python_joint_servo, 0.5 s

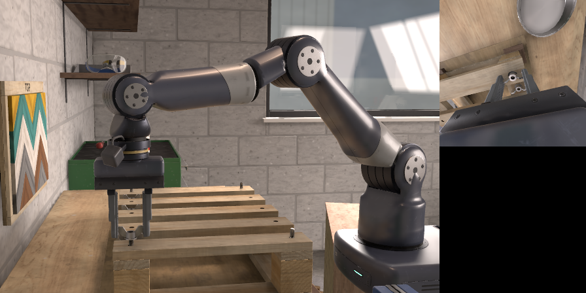R joints -19 57 39 0 85 -71, 645 208 160, 0 0 -100, 100 1 0, 40. Torso joints 545. Base. Camera 634 1035 403, -16 -98 -13, -99 17 1
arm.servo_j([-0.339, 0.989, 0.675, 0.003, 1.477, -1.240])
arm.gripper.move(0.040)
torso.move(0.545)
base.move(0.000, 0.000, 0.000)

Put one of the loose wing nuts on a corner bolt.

arm.servo_j([-0.339, 0.988, 0.699, 0.005, 1.446, -0.859])
arm.gripper.move(0.028)
